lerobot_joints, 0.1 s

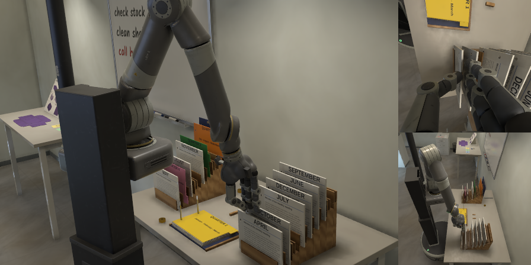R joints 91 26 21 144 51 6 -111, 241 -317 200, 27 -7 -96, 93 -24 28, 3, tips 0 -18 176, 30 10 189, 0 8 189, -30 9 189. Torso joints 920. Base. Camera -889 -1152 861, 71 64 -28, 66 -75 -6
{"j1.pos": 90.8, "j2.pos": 26.0, "j3.pos": 21.4, "j4.pos": 143.6, "j5.pos": 51.0, "j6.pos": 6.4, "j7.pos": -111.4, "grip.pos": 2, "thumb_x.pos": 0.0, "thumb_y.pos": -17.9, "thumb_z.pos": 175.8, "index_x.pos": 30.3, "index_y.pos": 10.1, "index_z.pos": 188.6, "middle_x.pos": 0.0, "middle_y.pos": 8.0, "middle_z.pos": 188.7, "ring_x.pos": -30.3, "ring_y.pos": 8.5, "ring_z.pos": 188.8, "t1.pos": 919.9, "forward.pos": 0.0, "left.pos": 0.0, "turn_left.pos": 0.0}

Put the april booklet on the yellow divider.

{"j1.pos": 91.3, "j2.pos": 26.8, "j3.pos": 21.8, "j4.pos": 143.3, "j5.pos": 51.1, "j6.pos": 5.8, "j7.pos": -111.5, "grip.pos": 2, "thumb_x.pos": 0.0, "thumb_y.pos": -18.1, "thumb_z.pos": 175.7, "index_x.pos": 30.3, "index_y.pos": 9.8, "index_z.pos": 188.5, "middle_x.pos": 0.0, "middle_y.pos": 12.0, "middle_z.pos": 189.5, "ring_x.pos": -30.3, "ring_y.pos": 8.2, "ring_z.pos": 188.7, "t1.pos": 919.7, "forward.pos": -0.1, "left.pos": 0.0, "turn_left.pos": 0.0}
